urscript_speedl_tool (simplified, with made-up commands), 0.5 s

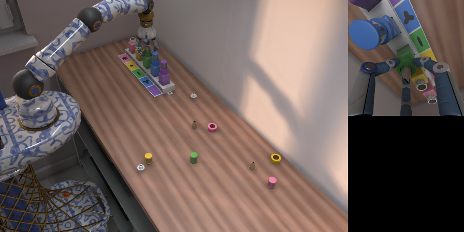R -125 993 1521, -1 100 0, -87 -1 49, 31, tips 0 -23 146, 21 12 146, -20 12 146. Base. Camera 1110, 0 69 73, 100 -1 0

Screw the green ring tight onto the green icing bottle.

speedl(in_tool([0.000, 0.000, 0.001, 0.00, 0.00, 1.96]), a=5)
rq_move(225)
set_thumb([0.000, 0.000, 0.000])
set_index([0.000, 0.000, 0.000])
set_middle([0.000, 0.000, 0.000])
set_base([0.000, 0.000, 0.000])
